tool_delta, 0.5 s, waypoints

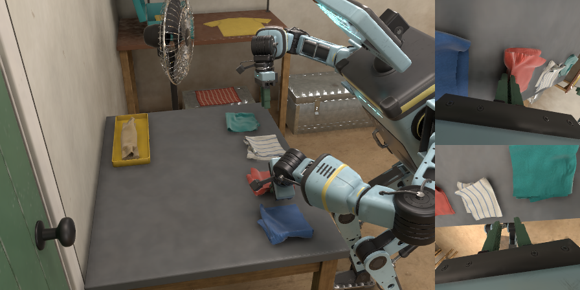R 162 680 1366, 6 97 -26, -16 26 95, 27. L 153 772 992, -10 79 60, -12 -61 78, 3. Base. Camera 1554, -1 53 85, 100 2 0

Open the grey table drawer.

R500500500 L536500500500500500501 B466500500
